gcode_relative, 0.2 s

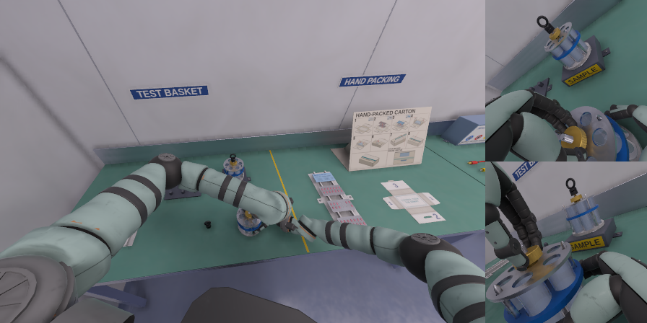R 410 70 33, -46 82 -34, 87 49 1, 72, tips 13 -1 105, 18 88 105, 3 78 106. L 406 79 101, -1 1 -100, -59 -81 0, 24, tips 13 -22 104, 20 -57 105, 6 -59 106. Base. Camera 110 21 640, 70 19 -69, 25 -97 -2

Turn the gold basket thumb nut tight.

T1 G91 G1 X0.0 Y0.0 Z0.0 A0.0 B0.0 C0.0 S56.8
T2 G91 G1 X0.0 Y0.0 Z0.0 A0.0 B0.0 C0.0 S26.0
T2 M100 (thumb) 0.0 3.0 0.5
T2 M100 (index) 0.3 -2.5 0.2
T2 M100 (middle) 0.0 -3.4 0.6
